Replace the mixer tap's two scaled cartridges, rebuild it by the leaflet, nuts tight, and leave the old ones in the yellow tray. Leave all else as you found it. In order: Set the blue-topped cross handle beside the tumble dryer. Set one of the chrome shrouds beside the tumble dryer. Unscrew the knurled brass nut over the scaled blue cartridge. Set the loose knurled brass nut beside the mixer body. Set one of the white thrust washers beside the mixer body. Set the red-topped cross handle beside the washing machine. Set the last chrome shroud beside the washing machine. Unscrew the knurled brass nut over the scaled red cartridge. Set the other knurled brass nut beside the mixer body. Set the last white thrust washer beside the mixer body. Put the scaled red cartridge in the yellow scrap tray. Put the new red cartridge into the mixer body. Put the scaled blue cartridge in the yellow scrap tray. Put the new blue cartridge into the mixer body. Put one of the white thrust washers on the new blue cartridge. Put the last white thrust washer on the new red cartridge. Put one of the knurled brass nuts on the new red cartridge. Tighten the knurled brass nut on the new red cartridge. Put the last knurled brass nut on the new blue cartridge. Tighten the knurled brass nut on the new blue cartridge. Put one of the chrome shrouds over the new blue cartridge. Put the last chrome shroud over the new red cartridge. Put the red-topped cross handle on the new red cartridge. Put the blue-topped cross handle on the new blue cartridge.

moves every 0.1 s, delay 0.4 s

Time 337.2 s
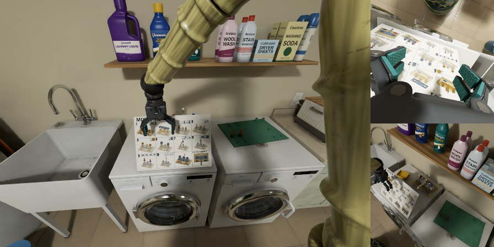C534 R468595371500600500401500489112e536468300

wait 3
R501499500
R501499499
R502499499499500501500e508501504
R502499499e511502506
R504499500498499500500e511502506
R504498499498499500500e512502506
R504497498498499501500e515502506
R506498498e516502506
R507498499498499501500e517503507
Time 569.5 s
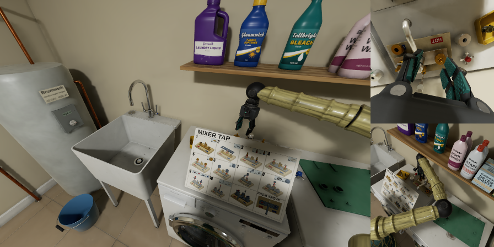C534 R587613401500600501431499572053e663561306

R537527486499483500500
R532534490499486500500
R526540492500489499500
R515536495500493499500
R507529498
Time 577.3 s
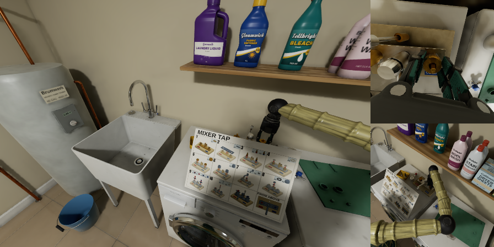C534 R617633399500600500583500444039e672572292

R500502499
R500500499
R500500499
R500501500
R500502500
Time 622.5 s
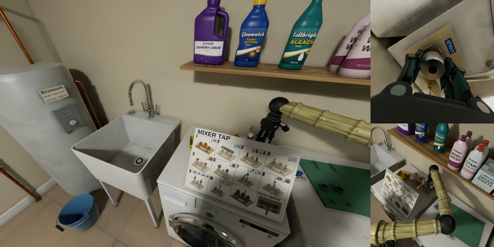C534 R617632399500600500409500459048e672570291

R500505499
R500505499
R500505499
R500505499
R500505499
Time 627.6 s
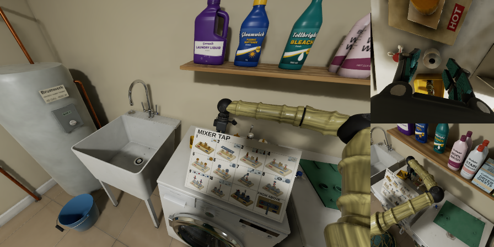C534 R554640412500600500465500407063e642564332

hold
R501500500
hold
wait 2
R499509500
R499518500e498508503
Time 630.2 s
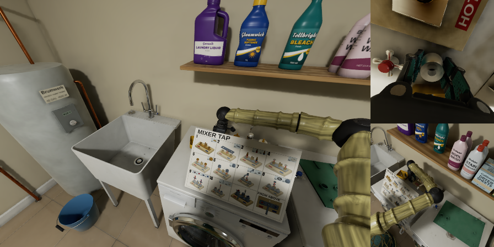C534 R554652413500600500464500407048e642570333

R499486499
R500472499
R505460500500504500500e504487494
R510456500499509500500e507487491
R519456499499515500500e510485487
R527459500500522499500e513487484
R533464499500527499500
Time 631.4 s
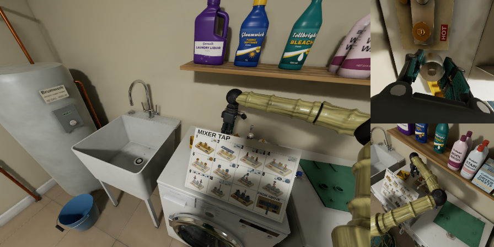C534 R568622412500600500432500427048e651559322

R506526500500506499500e503508498
R502525500e502509500
R499515499
hold
R499499499
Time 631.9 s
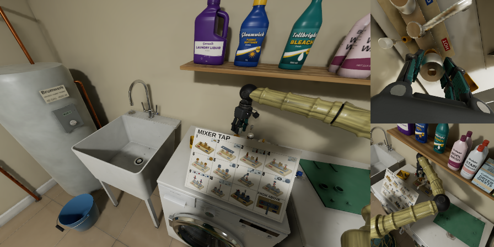C534 R582622412500600500409500458048e655561317

hold
hold
R499502500
R499504500
R499505499
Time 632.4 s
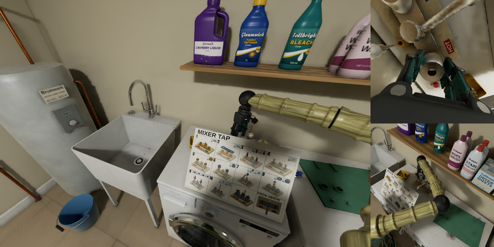C534 R582628412500600500409500459048e655563317

R500504499
R500504500
R500505500
R499505500
R500505500501500500500
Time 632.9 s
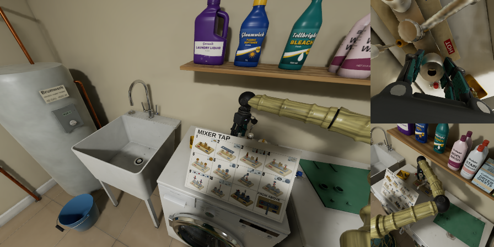C534 R582630412500600500409500459048e655563317

R500505499
R500505499
R500505500
R500504500
R500504500
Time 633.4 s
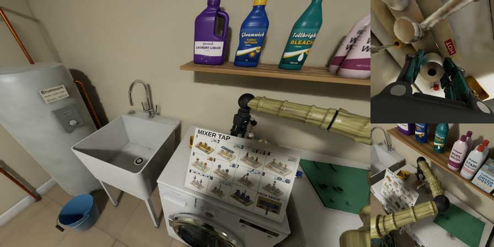C534 R582632412500600500409500459048e656564317

R500505500
R500505500
R500505500
R500505500
R500505500
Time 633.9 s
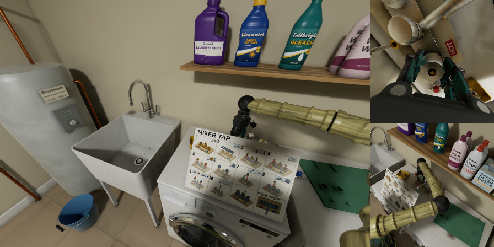C534 R582635412500600500409500459048e656564317

R500505499
R500504499
R500502500
R500501500
hold
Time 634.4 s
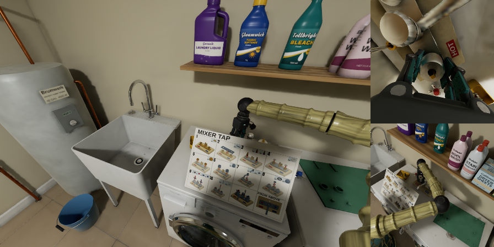C534 R582638412500600500409500459048e656565318

hold
R500500500500500500515
R500499500
hold
hold
hold
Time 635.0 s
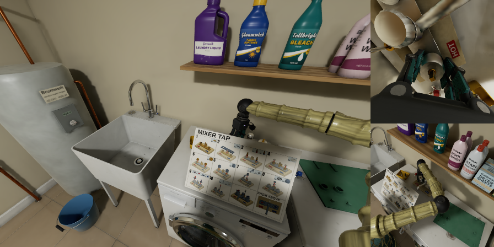C534 R582639412500600500409500459048e656565318

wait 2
R499487499e500501500
R499473500
R499461500
R498458501
R493468505
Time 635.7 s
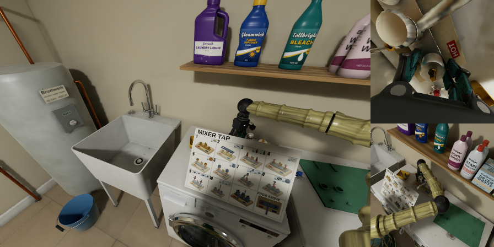C534 R582638412500600500409500459063e655565318

R487484511499500500503e489493512
R480504518e482500522
R475519524e478503526
R472527526e475507529
R470529526
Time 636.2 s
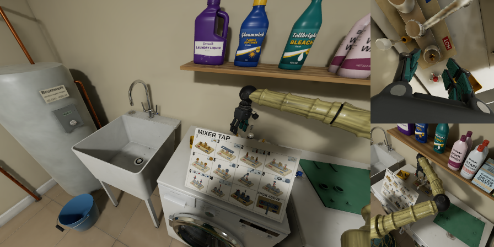C534 R580620414500600501409500459063e655560318

R471530526
R472529526501500500503
R476524522
R482517516e482509516
R490508508
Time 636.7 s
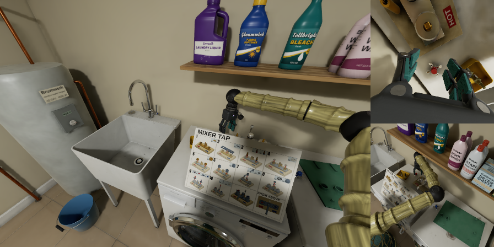C534 R566632427500600499409499459066e642561331

R497502502
hold
hold
R499508500
R499516500
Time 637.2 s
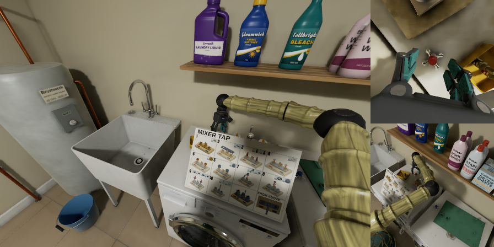C534 R557641435500600499409500459069e631565342

R499521499
R500520499e500509501
R500514499e500508501
R500506500e500505501
hold
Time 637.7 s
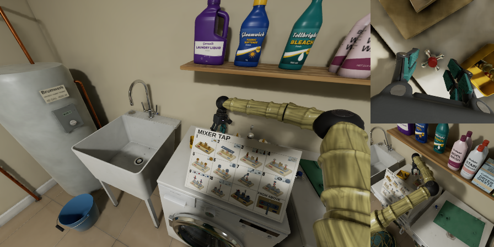C534 R557646435500600500409500459069e631566342

hold
hold
R500500500501500499472
hold
R499500499500500500500
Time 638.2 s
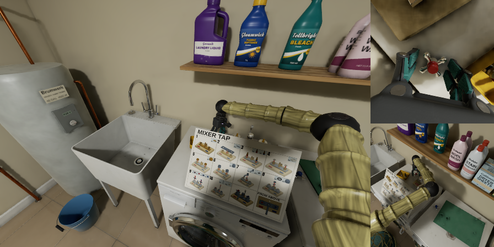C534 R557651435500600500409500459069e631569343

hold
hold
hold
hold
hold
R500486499
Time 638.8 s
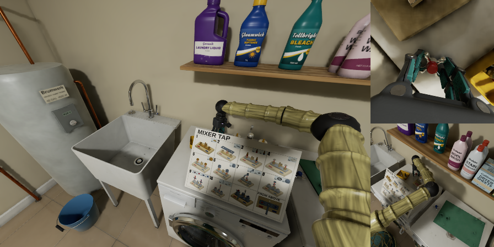C534 R557651435500600500409500459049e631569343

R502472497
R508460492e511485489
R515456485e518486483
R523460479499501500500e524486477
R528466474e528489473
R531470471499501500500e530493470
R531472470e530494468
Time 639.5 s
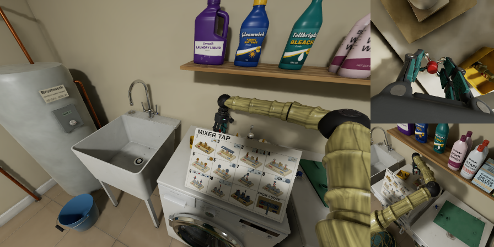C534 R560639433500600501409501459049e633564340

R529476472499501500500e526495470
R525481477e521498475
R516495485
R509507492
R503509496
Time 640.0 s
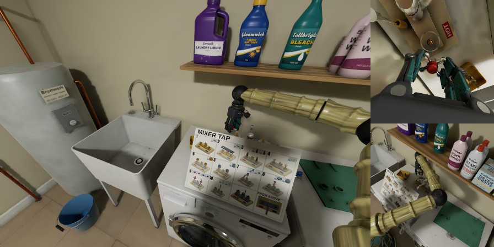C534 R575622419500600501408500460049e648560325

hold
hold
R499499500
hold
R500502500
